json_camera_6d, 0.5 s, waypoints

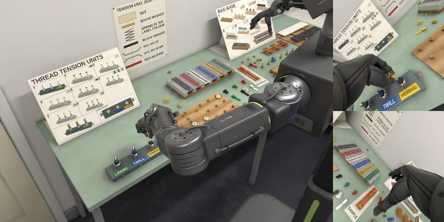R 446 -381 1394, 4 76 65, -72 -43 54, 81, tips 13 -10 103, 18 89 104, 3 90 105, -11 90 102, -24 88 86. L -67 94 1172, 5 75 66, 63 49 -61, 4, tips 12 -31 105, 21 -49 106, 5 -47 105, -8 -35 50, -18 -34 46. Base. Camera 933, -4 -76 -65
{"right": {"position": [0.446, -0.381, 1.394], "rotation": [-0.691, 0.493, -0.529, -0.722, -0.427, 0.544], "gripper": 0.081, "thumb": [0.013, -0.010, 0.103], "index": [0.018, 0.089, 0.104], "middle": [0.003, 0.090, 0.105], "ring": [-0.011, 0.090, 0.102], "little": [-0.024, 0.088, 0.086]}, "left": {"position": [-0.067, 0.094, 1.172], "rotation": [0.776, -0.439, 0.452, 0.629, 0.488, -0.605], "gripper": 0.004, "thumb": [0.012, -0.031, 0.105], "index": [0.021, -0.049, 0.106], "middle": [0.005, -0.047, 0.105], "ring": [-0.008, -0.035, 0.050], "little": [-0.018, -0.034, 0.046]}, "base": [0.000, 0.000, 0.000]}

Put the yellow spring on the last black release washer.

{"right": {"position": [0.446, -0.381, 1.394], "rotation": [-0.691, 0.493, -0.529, -0.722, -0.427, 0.545], "gripper": 0.081, "thumb": [0.013, -0.010, 0.103], "index": [0.018, 0.089, 0.104], "middle": [0.003, 0.090, 0.105], "ring": [-0.011, 0.090, 0.102], "little": [-0.024, 0.088, 0.086]}, "left": {"position": [-0.066, 0.100, 1.178], "rotation": [0.776, -0.449, 0.443, 0.628, 0.488, -0.606], "gripper": 0.000, "thumb": [0.014, -0.040, 0.102], "index": [0.019, -0.042, 0.104], "middle": [0.005, -0.045, 0.104], "ring": [-0.008, -0.035, 0.051], "little": [-0.018, -0.034, 0.045]}, "base": [0.000, 0.000, 0.000]}
